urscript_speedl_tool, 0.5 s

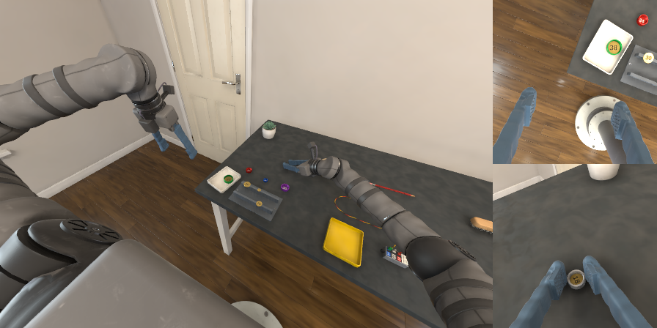R 213 568 602, -45 56 69, 84 0 55, 23. L -226 336 428, 7 98 19, 94 0 -34, 98. Camera 592, 0 68 73, 100 0 0

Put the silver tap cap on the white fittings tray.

speedl(in_tool([0.095, -0.159, 0.012, 0.15, 0.00, -0.10]), a=5) # right
rq_move(220) # right
speedl(in_tool([0.000, 0.000, 0.000, 0.00, 0.00, 0.00]), a=5) # left
rq_move(53) # left
